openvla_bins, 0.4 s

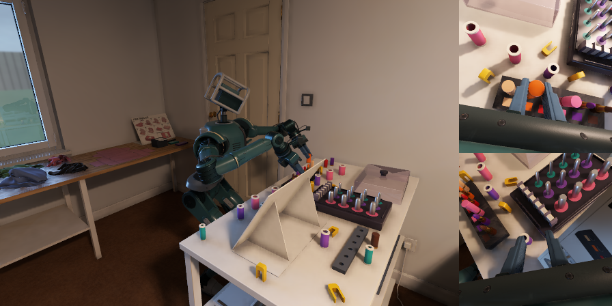R 312 79 1130, 61 65 45, 37 27 -89, 33. L 454 15 1441, 52 84 -16, -64 25 -73, 23. Base. Camera 603, -3 -95 -30

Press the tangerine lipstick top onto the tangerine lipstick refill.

128 128 128 128 128 128 76 129 147 134 128 128 128 29 128 128 128
